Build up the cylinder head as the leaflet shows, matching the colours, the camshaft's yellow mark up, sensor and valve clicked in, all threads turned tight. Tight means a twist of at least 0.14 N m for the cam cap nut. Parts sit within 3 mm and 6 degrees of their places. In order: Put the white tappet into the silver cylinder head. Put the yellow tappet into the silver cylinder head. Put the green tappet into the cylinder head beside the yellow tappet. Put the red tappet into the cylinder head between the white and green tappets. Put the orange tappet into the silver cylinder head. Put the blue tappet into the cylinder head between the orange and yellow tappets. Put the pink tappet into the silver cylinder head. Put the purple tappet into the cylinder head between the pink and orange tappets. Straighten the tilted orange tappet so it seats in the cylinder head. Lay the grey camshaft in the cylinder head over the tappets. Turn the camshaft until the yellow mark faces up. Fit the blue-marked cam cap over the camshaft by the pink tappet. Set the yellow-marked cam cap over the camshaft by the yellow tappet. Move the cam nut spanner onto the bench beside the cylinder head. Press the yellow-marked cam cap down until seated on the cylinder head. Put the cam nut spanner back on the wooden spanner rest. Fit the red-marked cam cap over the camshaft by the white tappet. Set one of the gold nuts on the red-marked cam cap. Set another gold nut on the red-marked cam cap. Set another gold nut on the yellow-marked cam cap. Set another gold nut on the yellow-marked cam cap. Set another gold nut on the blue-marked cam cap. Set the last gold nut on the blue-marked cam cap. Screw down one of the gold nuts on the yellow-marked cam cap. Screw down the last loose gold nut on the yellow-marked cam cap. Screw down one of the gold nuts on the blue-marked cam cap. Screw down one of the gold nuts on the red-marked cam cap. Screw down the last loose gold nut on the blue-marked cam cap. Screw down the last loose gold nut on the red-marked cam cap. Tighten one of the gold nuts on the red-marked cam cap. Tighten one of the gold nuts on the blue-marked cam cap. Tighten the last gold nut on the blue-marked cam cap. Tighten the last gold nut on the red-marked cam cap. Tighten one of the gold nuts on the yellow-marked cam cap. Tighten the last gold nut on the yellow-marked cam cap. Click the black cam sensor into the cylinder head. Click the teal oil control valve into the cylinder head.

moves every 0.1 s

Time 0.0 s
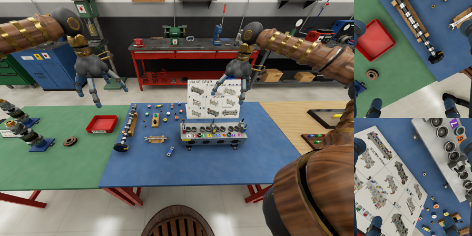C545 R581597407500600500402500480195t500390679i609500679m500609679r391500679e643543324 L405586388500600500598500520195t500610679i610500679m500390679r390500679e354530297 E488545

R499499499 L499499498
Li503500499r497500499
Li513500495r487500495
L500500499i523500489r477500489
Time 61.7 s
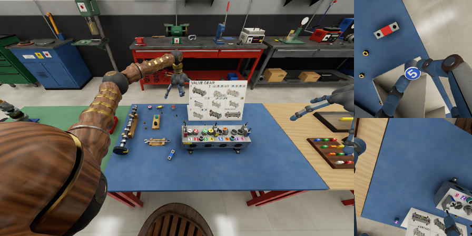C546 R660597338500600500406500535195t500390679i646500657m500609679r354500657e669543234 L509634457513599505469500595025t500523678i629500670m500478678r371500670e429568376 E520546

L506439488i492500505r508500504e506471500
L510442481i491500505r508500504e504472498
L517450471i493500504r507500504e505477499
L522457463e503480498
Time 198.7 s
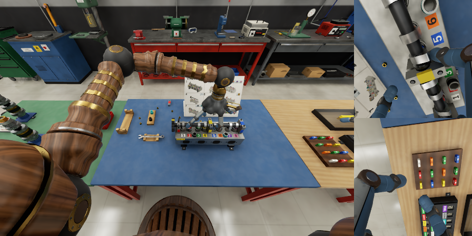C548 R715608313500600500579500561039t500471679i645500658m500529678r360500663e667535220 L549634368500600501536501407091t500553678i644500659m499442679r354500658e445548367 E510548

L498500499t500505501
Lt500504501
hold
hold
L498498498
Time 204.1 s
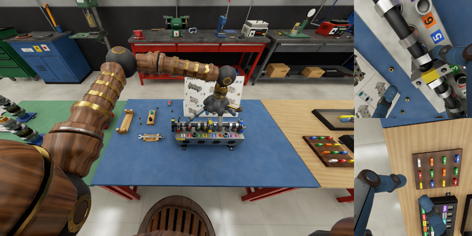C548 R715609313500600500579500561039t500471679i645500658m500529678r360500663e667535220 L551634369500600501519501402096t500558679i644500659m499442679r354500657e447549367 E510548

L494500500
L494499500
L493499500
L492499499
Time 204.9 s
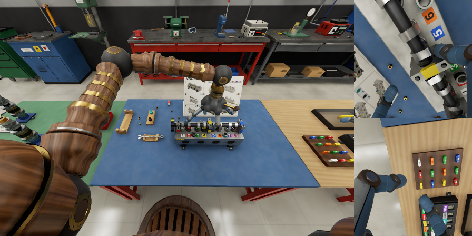C548 R715609313500600500579500561039t500471679i645500658m500529678r360500663e666535219 L548634370502600501523501403099t500561679i644500659m499442679r354500657e442549367 E510548

L485500499
L483500499t500494499
L481499499t500493499
Lt500492499e498499500
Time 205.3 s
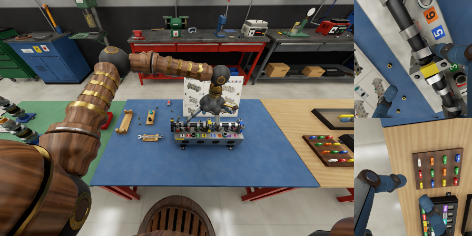C548 R714609313500600500579500561039t500471679i645500658m500529678r360500663e665535219 L546633370503600501526501403100t500562680i644500659m499442679r354500657e439549367 E510548

Lt500491498
Lt500489498
hold
Lt500487498
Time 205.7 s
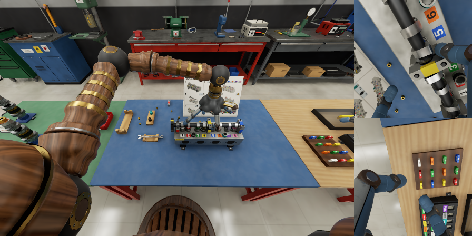C548 R714609313500600500579500561039t500471679i645500658m500529678r360500663e665535219 L546634370503600502527501404101t500563680i644500659m499442679r354500657e438549367 E510548

L482500499t500487497
L480500500t500486497
L479500500t500485497
L478500500t500484496
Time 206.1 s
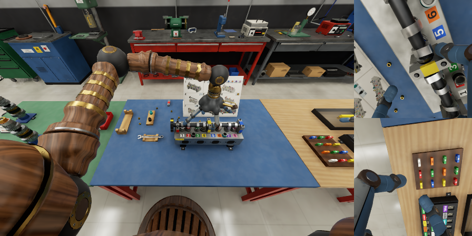C548 R714609313500600500579500561039t500471679i645500658m500529678r360500663e664535219 L545634370503600502529501404101t500563680i644500659m499442679r354500657e437549367 E510548

L476500500t500483496
L475500501t500481496
L497499499500500500500t500482496m501498500
L498499498500501500500
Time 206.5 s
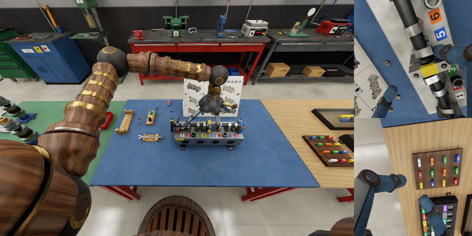C548 R714609313500600500579500561039t500471679i645500658m500529678r360500663e665535219 L546634370505600502536500407096t500557679i644500659m500441679r354500657e438549367 E510548

Lt500485496
Lt500487496m500499500
Lt500487496
Lt500489497
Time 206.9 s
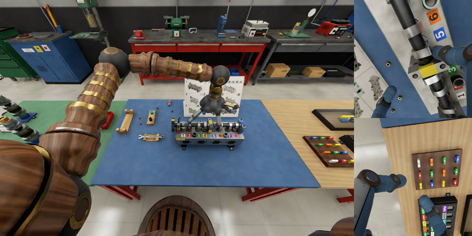C548 R715609313500600500579500561039t500471679i645500658m500529678r360500663e666535220 L547634370505600502532501405096t500556678i644500659m500440679r354500657e439550367 E510548

hold
Lt500491498
hold
Lt500492498
Lt500492498
Lt500493498
hold
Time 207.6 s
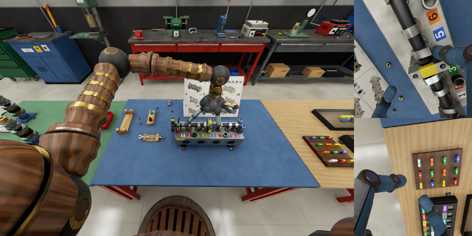C548 R715609313500600500579500561039t500471679i645500658m500529678r360500663e666535220 L547634370504600502531501405097t500557678i644500659m500440679r354500657e440550367 E510548

Lt500494499
Lt500494499
Lt500495499
hold
hold
Lt500495499
hold
Lt500496499
hold
hold
Lt500496499
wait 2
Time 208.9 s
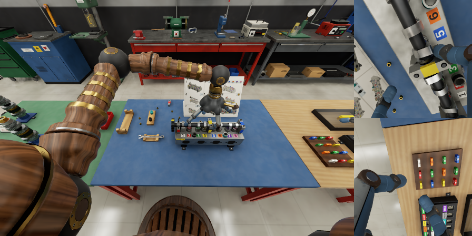C548 R715609313500600500579500561039t500471679i645500658m500529678r360500663e666535219 L547634370504600502531501405099t500559679i644500659m500440679r354500657e440550367 E510548

L497498497
L499496495e506498500
L499489495e506493499
L498480496t500498500e503489498
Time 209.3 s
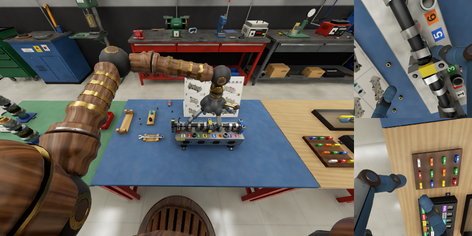C548 R715609313500600500579500561039t500471679i645500658m500529678r360500663e666535219 L548632369504600502530501405097t500557678i644500659m500440679r354500657e441548367 E510548

L499479497500508500500t500499500
L501482497500517501500
L503489497500527502500t500502500
L505496496501535502500t500503501e512505501
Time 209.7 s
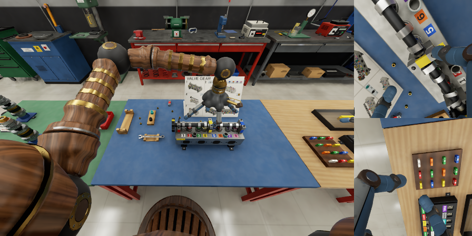C548 R715609313500600500579500561039t500471679i645500658m500529678r360500663e667535220 L549625368503600501507501400097t500557678i644500659m500440679r354500657e442546367 E510548

L506499494501539501500t500503501e512506501
L507499493501539501500e512506501
L506498494501539502500t500501500e514504500
L505498494501539502500e513505500
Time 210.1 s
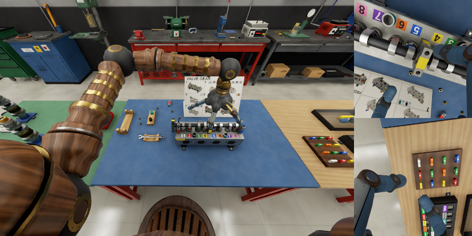C548 R715609313500600500579500561039t500471679i645500658m500529678r360500663e667535220 L552625366502600501449502414099t500559679i644500659m500440679r354500657e446548367 E510548

L505499494500537501500e512505500
L505499495500533501500
L503505497500523501500
L501511498500513500500
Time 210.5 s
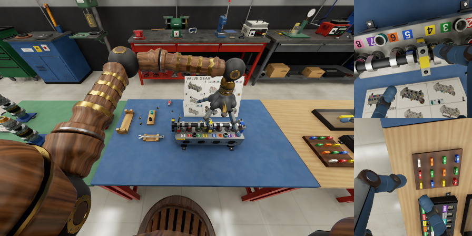C548 R715609313500600500579500561039t500471679i645500658m500529678r360500663e667535220 L554625364500600501415501447100t500560679i644500659m500440679r354500657e449550367 E510548

L499513498500505500500
L498511498
L499507499
hold
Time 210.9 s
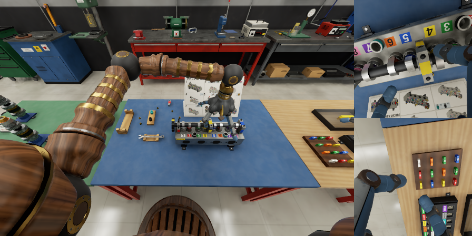C548 R715609313500600500579500561039t500471679i645500658m500529678r360500663e667535220 L555630364500600501413500451100t500560679i644500659m500440679r354500657e450553367 E510548

hold
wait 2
L501499499
L504499500
L505499500
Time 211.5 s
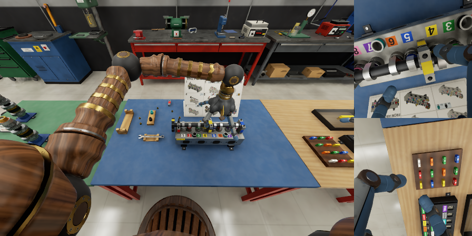C548 R715609313500600500579500561039t500471679i645500658m500529678r360500663e667535220 L556630364500600501413501451100t500560679i644500659m500440679r354500657e451553367 E510548

L505499500
L504499500
L504499500
L504499499
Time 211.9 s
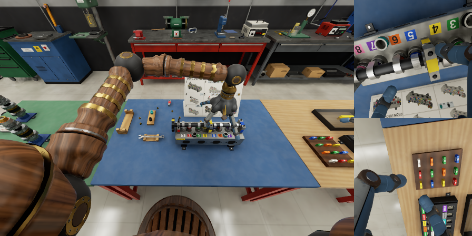C548 R715609313500600500579500561039t500471679i645500658m500529678r360500663e667535220 L558630364500600500413500451103t500563679i644500659m500440679r354500657e453554367 E510548

L505499499t500496499
L505499499e508498499
L505499499t500493499
Lt500491499
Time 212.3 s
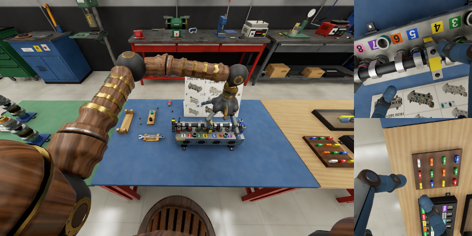C548 R715609313500600500579500561039t500471679i645500658m500529678r360500663e667535220 L560631364500600501412500452107t500567679i644500659m500440679r354500657e455553367 E510548

L503499498t500488499
Lt500487498
Lt500485498
Lt500484498
Lt500483497
Lt500482497
L505499499t500481497
L507499499t500480497
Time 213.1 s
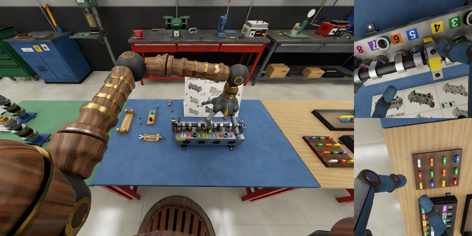C548 R716609313500600500579500561039t500471679i645500658m500529678r360500663e667535220 L560631364499600501412500452106t500566679i644500659m500440679r354500657e456553367 E510548

L508499499t500479496
L509499499t500477496
L510499499t500476495
L511499499t500474495
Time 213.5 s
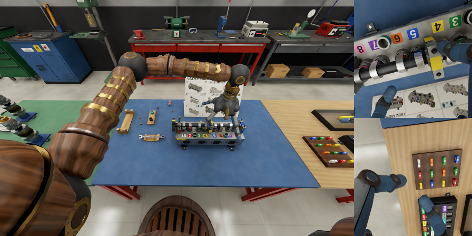C548 R716609313500600500579500561039t500471679i645500658m500529678r360500663e668536220 L561631365499600500412499453108t500568680i644500659m500440679r354500657e458553367 E510548

L512499499t500472494
L512499498t500469494
R500500499 L511499498t500467493
Lt500465492
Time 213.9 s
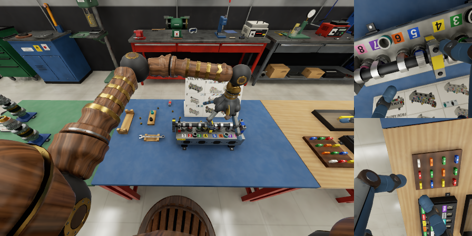C548 R716609313500600500579500561039t500471679i645500658m500529678r360500663e668536220 L562631365498600500411498454110t500570680i644500659m500440679r354500657e460554367 E510548

Lt500463491
Lt500461490
Lt500459490
Lt500458489
Lt500457488
hold
L513499499
L514499499
L515499499
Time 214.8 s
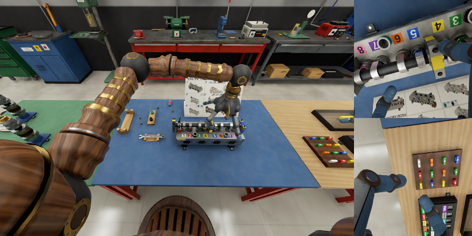C548 R716608313500600500579500561039t500471679i645500658m500529678r360500663e669536220 L562631365498600500411498454109t500569680i644500659m500440679r354500657e460554367 E510548

L516499499t500457488
L517499499
L517499499
L517499499
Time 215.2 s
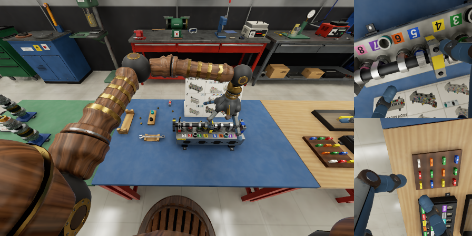C548 R716608313500600500579500561039t500471679i645500658m500529678r360500663e669536220 L563631365497600500411497454111t500571680i644500659m500440679r354500657e462554367 E510548

hold
hold
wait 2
L511498498t500455487
L507498497
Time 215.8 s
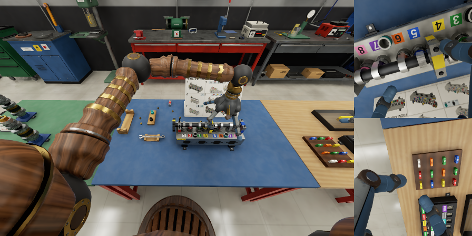C548 R716608313500600500579500561039t500471679i645500658m500529678r360500663e669536220 L562631365497600500411498455110t500570680i644500659m500440679r354500657e461554367 E510548

L503499498
L500498498e492499501
L499498498t500460488e492498501
L497497499e492499501
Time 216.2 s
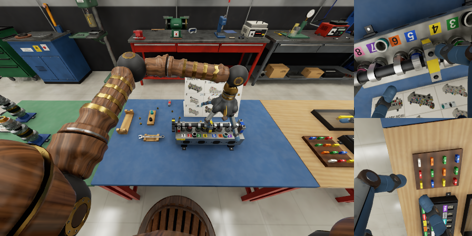C548 R716609313500600500579500561039t500471679i645500658m500529678r360500663e668536220 L558631364499600500412499453099t500559678i644500659m500440679r354500657e456554367 E510548

L496497500t500467489e491500501
L495497500t500471490e494498500
L498497501t500476491e497500500
Lt500481493e501501500
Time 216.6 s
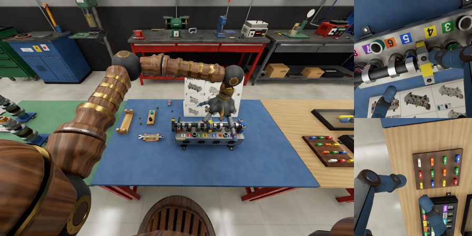C548 R716609313500600500579500561039t500471679i645500658m500529678r360500663e667536220 L555631364500600501412500452087t500547676i644500659m500440679r354500657e451553368 E510548

Lt500485495
Lt500488496
Lt500490497
Lt500492497
Lt500494498
Lt500496498
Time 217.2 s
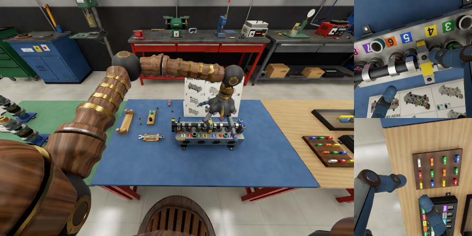C548 R715609313500600500579500561039t500471679i645500658m500529678r360500663e667536220 L555631364500600501413500451089t500549677i644500659m500440679r354500657e451553368 E510548

Lt500497499
Lt500498499
L500498499t500499500
Lt500501500
Lt500502500
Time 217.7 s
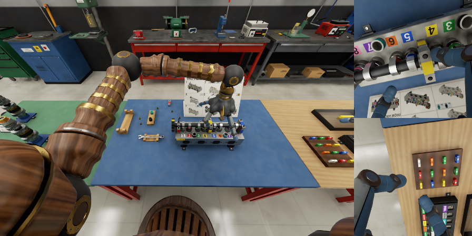C548 R715609313500600500579500561039t500471679i645500658m500529678r360500663e667535220 L555631364500600501413501451093t500553678i644500659m500440679r354500657e451553367 E510548

Lt500503500
Lt500503500
Lt500503501
L496498499t500504501
L494496499t500504501
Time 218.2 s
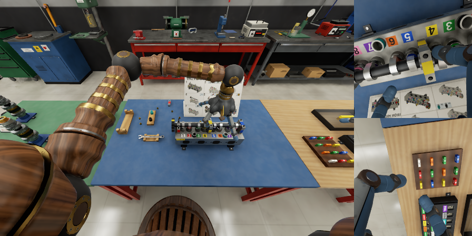C548 R715609313500600500579500561039t500471679i645500658m500529678r360500663e667535220 L555630364500600501413501451097t500557678i644500659m500440679r354500657e450553367 E510548

L493493499
L493489500
L494485500
L494483499
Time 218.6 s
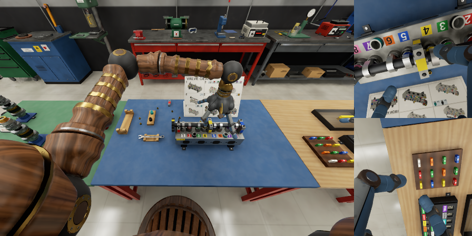C548 R715609313500600500579500561039t500471679i645500658m500529678r360500663e667535220 L553626364500600501413501451100t500560679i644500659m500440679r354500657e448551367 E510548

L496487499
hold
hold
hold
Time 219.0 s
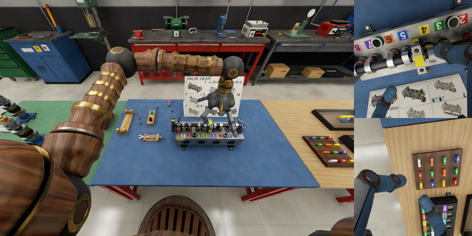C548 R715609313500600500579500561039t500471679i645500658m500529678r360500663e667535220 L552623364500600501413501451100t500560679i644500659m500440679r354500657e447549367 E510548

hold
L496494499t500499500i502500498m500502500
L491488500t500493500m500507500e496493499
L480485501t500488500m500512500e485491499
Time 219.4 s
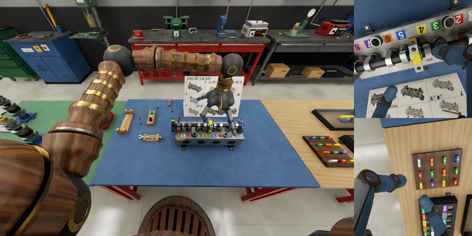C548 R715609313500600500579500561039t500471679i645500658m500529678r360500663e667535220 L550620364500600501413501451092t500556679i644500659m500444679r354500657e445548367 E510548

L469485502t500488500i502500498m500512500e473490498
L456485503t500488500m500512500e461492497
L447484503500499500500t500488500m500512500e452494495
L441484503500494500500t500488500m500512500e447492491
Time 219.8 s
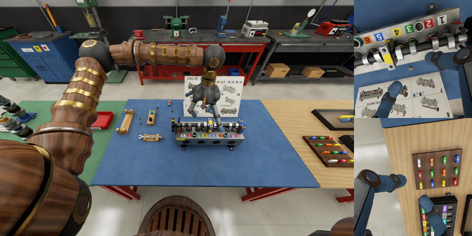C548 R715609313500600500579500561039t500471679i645500658m500529678r360500663e667535219 L530613366501600501414502450061t500540679i643500660m500459679r354500657e428543365 E510548

L438485502499487500500t500488500m500512500e445491487
L436487501499479501500t500488500m500513500e443490483
L436489500499474501500t500492500e444490479
L436493499499470500500t500491496i501500499m500514494r503500503e444490474
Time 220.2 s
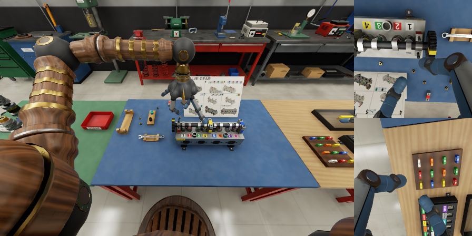C548 R715609313500600500579500561039t500471679i645500658m500529678r360500663e667535220 L503608366501600501435501424034t500526679i643500660m500472679r354500657e401539358 E510548

L435495499499468500500t500498500i503500497m500503500r501500500e445491470
L435498498499468501500t500496499i503500498m500506498r501500501e447493467
L435504497499469501500t500487493i500500499m500519489r503500502e449496464
L437512496499471501500t500499500i503500497m500501500r497500497e452500463
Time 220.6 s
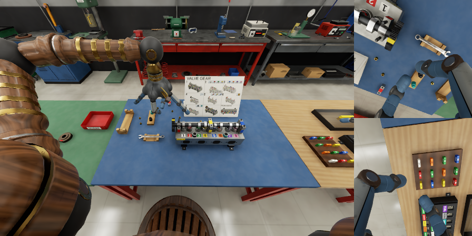C548 R716609313500600500579500561039t500471679i645500658m500529678r360500663e667536220 L475609366501600501477501403009t500516674i643500660m500487672r359500662e376536342 E510548

L441521494499475501500t500492496i498500502m500512494r499500499e457507465
L452535492499484500500t500508505i503500498m500488507r494500495e465518472
L464547492500492500500t500499500i498500501m500501500r496500497e475524481
L478555494500497501500t500507504i502500498m500489506r495500496e485528493
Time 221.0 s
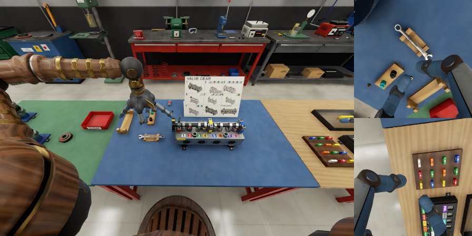C548 R716609313500600500579500561039t500471679i645500658m500529678r360500663e668536220 L457626363500600500498500400016t500519676i643500660m500483675r356500660e360542329 E510548

L490556495t500504502e495530503
L497551497i502500498e499530507
L501553497e513524520
L506547497i491500510r498500498e525511533
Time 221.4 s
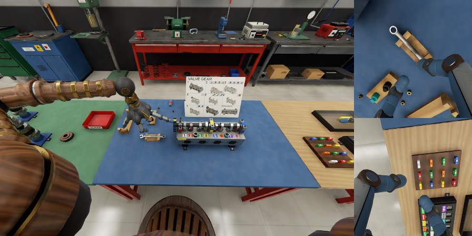C548 R717608314500600500579500561039t500471679i645500658m500529678r360500663e670536222 L456643365517599502498503400027t500523679i659500643m500476679r356500659e352559322 E510548

L508539497i489500512e533499543
L507531495i486500515e541486553
R504503500 L499501500500500504500i485501514r497500497 B500500500
Li483501517
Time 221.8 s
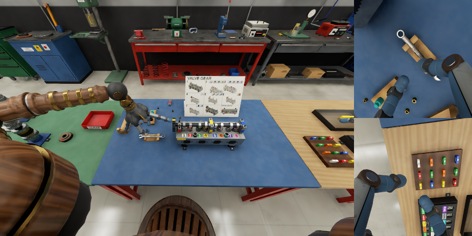C548 R716609314500600500579500561039t500471679i645500658m500529678r360500663e668536221 L455644364530595504499504400027t500523679i647500656m500476679r356500660e344568312 E510548

Li487500512
R498496497 Li500500501
L499498500500500507500i504500497
L498499499500500506500
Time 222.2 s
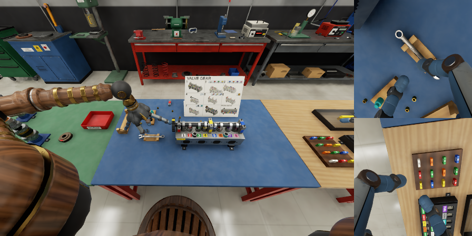C548 R716609313500600500579500561039t500471679i645500658m500529678r360500663e668536220 L456644364521598503498504400027t500523679i644500659m500476679r356500660e347565316 E510548

L495500497498500513500i502500498
L493500495496499521500i501500499e534464543
L496502497498499516500e528473533
L499506499
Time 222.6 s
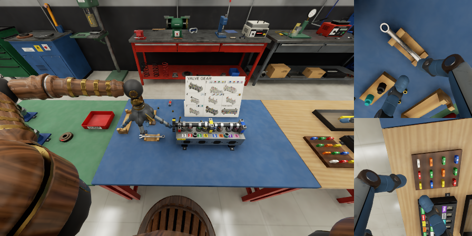C548 R716609313500600500579500561039t500471679i645500658m500529678r360500663e667536220 L453645363500600500498500400027t500523679i646500658m500476679r356500660e356554328 E510548

L498514498
L497521498
L498526499
L500527499
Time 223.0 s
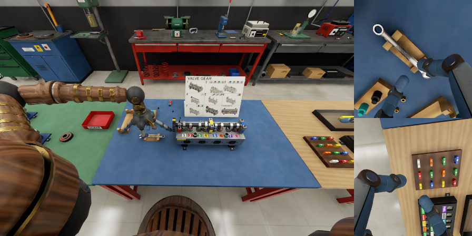C548 R716608313500600500579500561039t500471679i645500658m500529678r360500663e668536220 L454655363500600500498500400027t500523679i646500658m500476679r356500660e357560329 E510548

L500519499e505511505
L499510499500500500500e503505503
L498504499e502501502
Le501501501
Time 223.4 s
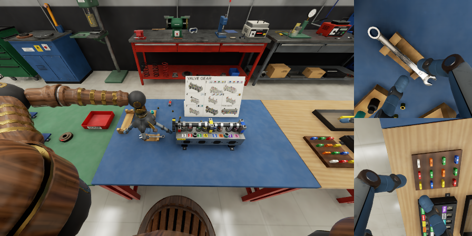C548 R716609313500600500579500561039t500471679i645500658m500529678r360500663e667536220 L453660363500600500498500400027t500523679i646500658m500476679r356500660e357563330 E510548

hold
hold
hold
hold
L500503499
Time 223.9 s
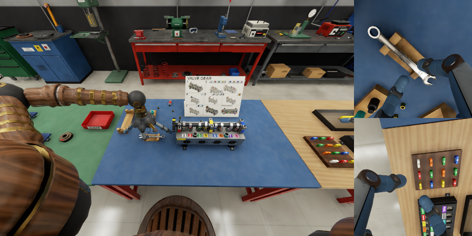C548 R716609313500600500579500561039t500471679i645500658m500529678r360500663e668536220 L453659363500600500498500400027t500523679i646500658m500476679r356500660e358562330 E510548

L500508499
L500512500
L500513500
L499512499
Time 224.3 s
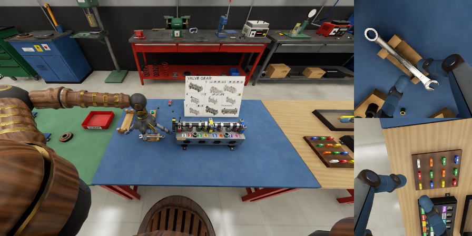C548 R716609313500600500579500561039t500471679i645500658m500529678r360500663e668536220 L454664363500600500498500400027t500523679i646500658m500476679r356500660e358566331 E510548

L499509499
hold
hold
hold
